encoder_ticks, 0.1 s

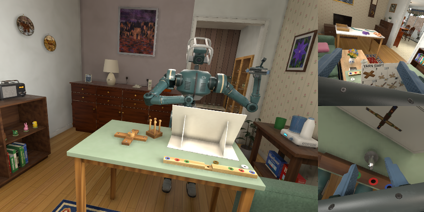R joints 58 26 -78 116 -117 99 48, 342 -51 847, 0 0 -100, 60 -80 0, 54. L joints 8 56 72 131 -74 86 5, 296 383 1288, 90 -44 -7, -44 -90 0, 110. Torso joints 386. Base. Camera 1486 -140 1264, -97 -10 -24, -13 99 9
2713,2342,1161,3367,719,3177,2591,54,2144,2681,2869,3538,1203,3027,2104,110,386,0,0,2048

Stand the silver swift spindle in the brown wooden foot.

2678,2347,1127,3339,668,3130,2572,54,2144,2681,2869,3538,1203,3027,2104,110,386,0,0,2048
